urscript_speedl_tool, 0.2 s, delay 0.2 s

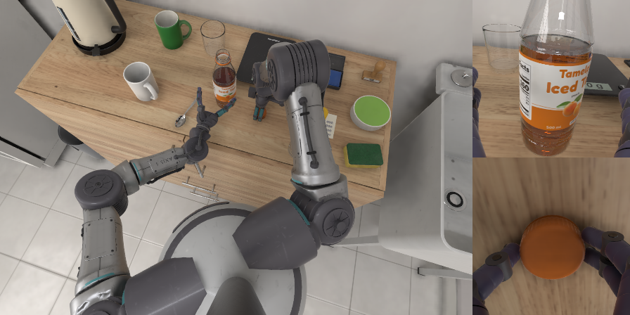R 76 666 412, 0 100 0, -33 0 -94, 37, tips 0 -24 95, 8 24 97, -8 24 97. L -55 571 402, 30 0 95, 95 -1 -30, 83, tips 0 50 96, 8 -50 97, -8 -50 97. Camera 678, 0 93 36, 100 0 0

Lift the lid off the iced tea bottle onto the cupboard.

speedl(in_tool([0.002, 0.001, -0.081, 0.02, -0.01, 0.00]), a=5) # right
rq_move(86) # right
set_thumb([0.000, 0.005, 0.005]) # right
set_index([0.000, -0.007, 0.001]) # right
set_middle([0.000, -0.007, 0.003]) # right
speedl(in_tool([0.003, 0.001, -0.031, 0.00, 0.00, 0.00]), a=5) # left
rq_move(0) # left
set_thumb([0.000, 0.000, 0.000]) # left
set_index([0.000, 0.000, 0.000]) # left
set_middle([0.000, 0.000, 0.000]) # left
